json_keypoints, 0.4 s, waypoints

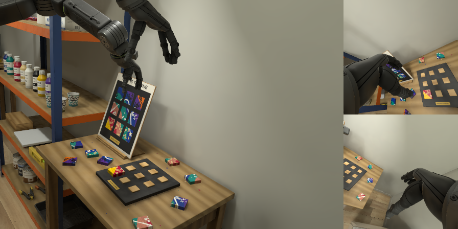R 481 -321 527, 1 1 -100, 100 -3 1, 81, tips 13 -10 103, 18 89 104, 3 90 105, -11 90 102, -24 88 86. L 594 -1 373, 0 0 -100, -87 -50 0, 65, tips 12 0 105, 20 -78 105, 5 -78 105, -8 -34 55, -18 -33 50. Base. Camera 184 -866 607, 54 78 -31, 84 -53 11
{"right": {"points": [479.8, -321.6, 647.0, 430.6, -319.7, 526.6, 531.1, -322.3, 527.5], "thumb": [12.6, -10.4, 103.3], "index": [17.7, 89.0, 104.3], "middle": [3.3, 89.6, 105.3], "ring": [-10.5, 89.9, 102.2], "little": [-23.7, 87.8, 85.8]}, "left": {"points": [594.0, -0.7, 492.8, 557.3, -22.3, 372.8, 631.2, 20.5, 372.9], "thumb": [12.5, -0.3, 104.6], "index": [19.7, -78.2, 105.3], "middle": [5.5, -78.3, 105.5], "ring": [-8.3, -33.8, 55.1], "little": [-18.2, -33.3, 49.6]}, "base": [0.0, 0.0, 0.000]}

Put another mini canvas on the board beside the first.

{"right": {"points": [465.2, -437.8, 566.2, 419.0, -421.9, 445.6, 517.5, -442.2, 447.2]}, "left": {"points": [593.4, -2.1, 493.1, 556.7, -23.6, 373.0, 630.5, 19.2, 373.2], "thumb": [12.5, -0.2, 104.6], "index": [19.7, -78.4, 105.3], "middle": [5.5, -78.4, 105.5], "ring": [-8.4, -33.8, 54.4], "little": [-18.1, -33.3, 49.7]}}
